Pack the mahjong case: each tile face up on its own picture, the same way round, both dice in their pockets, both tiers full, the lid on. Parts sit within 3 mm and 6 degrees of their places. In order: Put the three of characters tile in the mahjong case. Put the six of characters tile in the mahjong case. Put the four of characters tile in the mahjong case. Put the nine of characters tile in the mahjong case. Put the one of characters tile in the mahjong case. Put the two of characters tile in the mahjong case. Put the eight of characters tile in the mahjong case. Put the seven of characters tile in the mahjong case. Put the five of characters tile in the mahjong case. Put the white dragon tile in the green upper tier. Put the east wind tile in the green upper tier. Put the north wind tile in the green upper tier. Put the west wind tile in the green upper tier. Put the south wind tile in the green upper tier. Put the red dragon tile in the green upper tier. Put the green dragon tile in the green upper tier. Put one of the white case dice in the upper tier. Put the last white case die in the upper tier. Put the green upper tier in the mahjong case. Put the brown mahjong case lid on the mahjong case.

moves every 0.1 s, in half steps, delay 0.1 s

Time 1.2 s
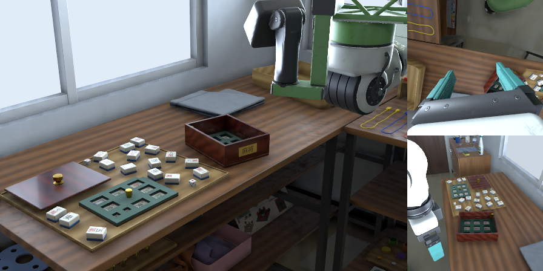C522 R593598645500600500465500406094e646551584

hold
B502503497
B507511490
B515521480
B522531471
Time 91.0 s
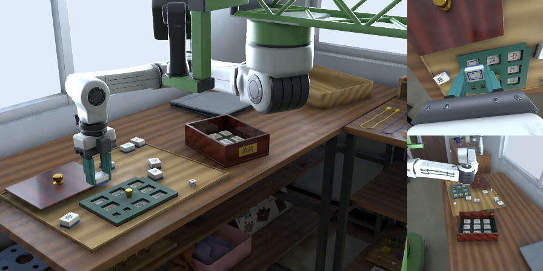C522 R431653545500600500568499574039e492596601

hold
hold
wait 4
R500512500
R502524500
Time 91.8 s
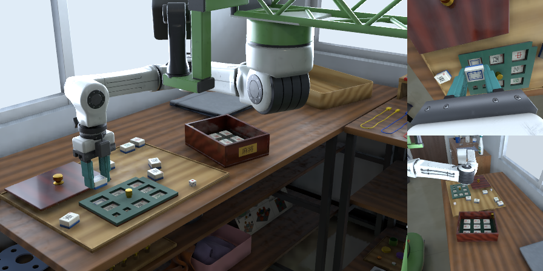C522 R430654544500600500567500574039e492597600

R502530499
R500528500
R500526500
R500524500
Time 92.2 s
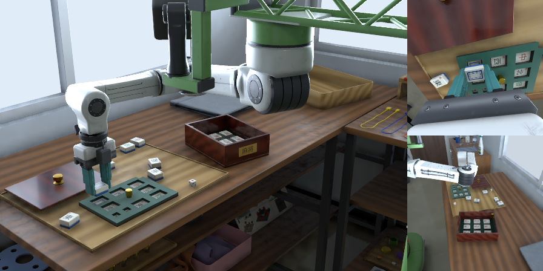C522 R431660544500600500567500574039e492600599

R500520500
R500514500
R500510500
R500506500
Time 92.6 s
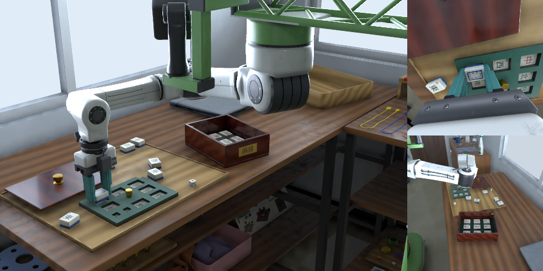C522 R431664544500600500567500574039e492602599

R500504500
hold
R500502500
hold
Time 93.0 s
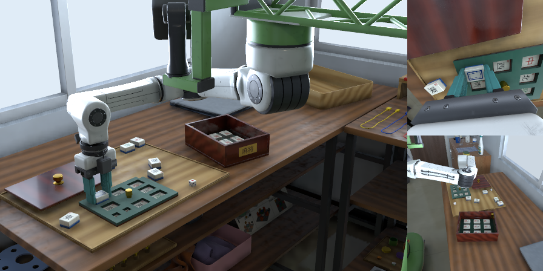C522 R430665544500600500567500574039e492603599

hold
hold
R502498499500500500510
R502498499500500500509
R500500500
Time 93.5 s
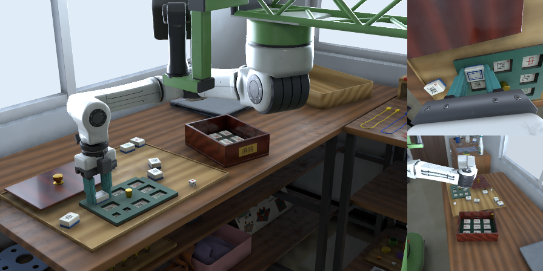C522 R431666544500600500567500574039e492603599

hold
hold
hold
hold
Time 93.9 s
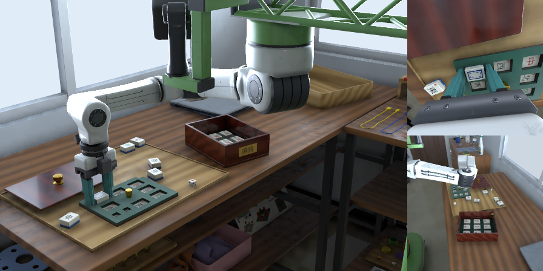C522 R431666544500600500567500574048e492603599

hold
R500478500
R499458496500498500500
R488450479500492500500
R475458455500484498500
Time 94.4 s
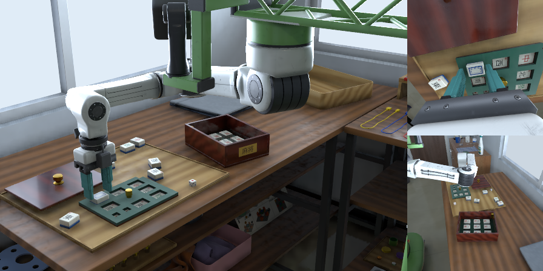C522 R430660543500600500566501575048e492601599

R461476427500478500500
R453494411500474500500
R456508414500476500500
R461514427500480500500
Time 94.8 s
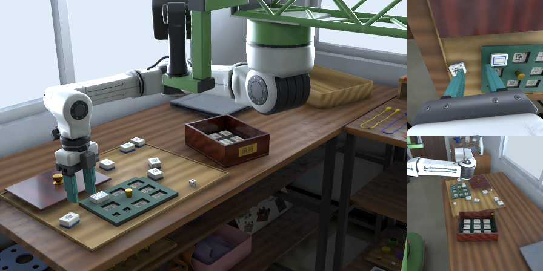C522 R422656528501600500553500585048e479597591

R474518453500486502500
R487518474
R496512493
R499504498500500500500
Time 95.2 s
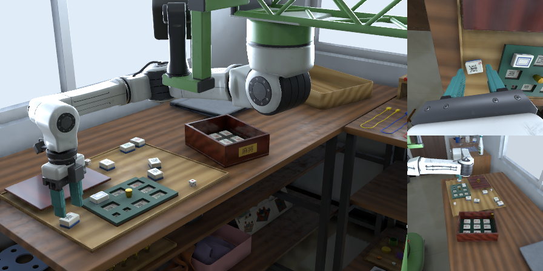C522 R418660519500600500546500589048e471598582

hold
hold
hold
R500506500
R500514500
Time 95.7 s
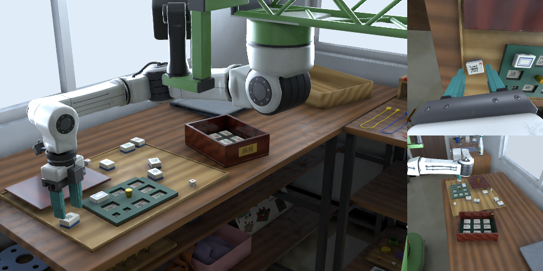C522 R417660519500600500546500589048e471599582

R500518500
R500516500
R500516500
R500516498500500500480
